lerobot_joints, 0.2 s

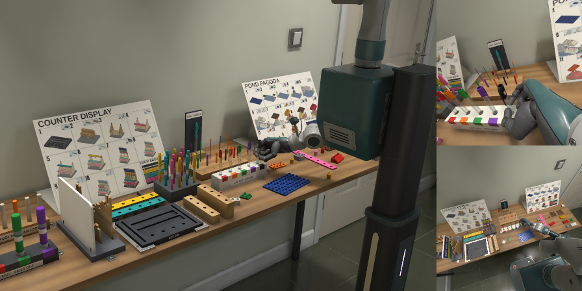R joints 7 45 -36 114 27 -28 78, 490 -53 66, 17 78 -61, 98 -18 4, 1, tips 19 34 106, 19 56 108, 7 44 65, -10 43 58, -22 41 52. Torso joints 710. Base. Camera -709 1152 785, 71 -60 -37, -64 -77 4
{"j1.pos": 7.1, "j2.pos": 45.1, "j3.pos": -36.3, "j4.pos": 114.1, "j5.pos": 26.6, "j6.pos": -28.1, "j7.pos": 78.1, "grip.pos": 1, "thumb_x.pos": 18.7, "thumb_y.pos": 34.0, "thumb_z.pos": 106.4, "index_x.pos": 18.7, "index_y.pos": 55.9, "index_z.pos": 107.8, "middle_x.pos": 6.7, "middle_y.pos": 44.4, "middle_z.pos": 64.6, "ring_x.pos": -10.1, "ring_y.pos": 42.7, "ring_z.pos": 57.6, "little_x.pos": -21.6, "little_y.pos": 41.0, "little_z.pos": 52.0, "t1.pos": 709.9, "forward.pos": 0.0, "left.pos": 0.0, "turn_left.pos": 0.0}

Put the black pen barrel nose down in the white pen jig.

{"j1.pos": 7.1, "j2.pos": 45.0, "j3.pos": -36.3, "j4.pos": 114.1, "j5.pos": 26.5, "j6.pos": -28.1, "j7.pos": 78.1, "grip.pos": 3, "thumb_x.pos": 18.7, "thumb_y.pos": 32.5, "thumb_z.pos": 106.3, "index_x.pos": 18.7, "index_y.pos": 57.4, "index_z.pos": 107.9, "middle_x.pos": 6.7, "middle_y.pos": 44.4, "middle_z.pos": 64.8, "ring_x.pos": -10.2, "ring_y.pos": 42.8, "ring_z.pos": 57.7, "little_x.pos": -21.1, "little_y.pos": 41.0, "little_z.pos": 51.6, "t1.pos": 709.9, "forward.pos": 0.0, "left.pos": 0.0, "turn_left.pos": 0.0}
